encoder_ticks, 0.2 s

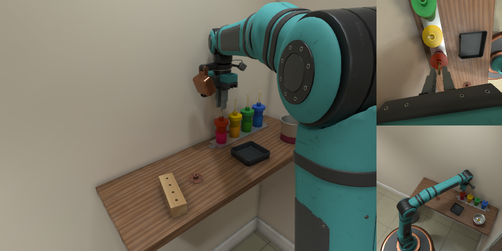R joints 35 8 88 1 84 -120, 617 -390 164, 0 2 -100, -100 9 0, 16. Base. Camera 93 217 458, 69 -58 -42, -66 -75 -6
2451,2139,3047,2061,3009,680,16,0,0,2048

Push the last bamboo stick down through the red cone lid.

2456,2134,3004,2052,3054,676,36,0,0,2048
